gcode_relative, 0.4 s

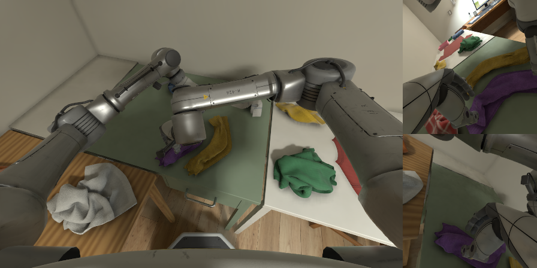R 473 106 849, 0 0 -100, 82 57 0, 34, tips 14 26 134, 25 76 136, 7 76 135, -12 76 131. L 653 33 849, 0 0 -100, 29 96 0, 33, tips 14 -26 134, 25 -76 135, 7 -75 136, -11 -76 131. Base. Head 0 53. Camera 130 1 1390, 59 0 -80, 0 -100 0

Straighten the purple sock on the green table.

T1 G91 G1 X-3.7 Y-56.1 Z36.7 A0.0 B0.0 C0.0 S34.2
T2 G91 G1 X-14.2 Y42.6 Z42.9 A-3.5 B0.9 C12.1 S33.6
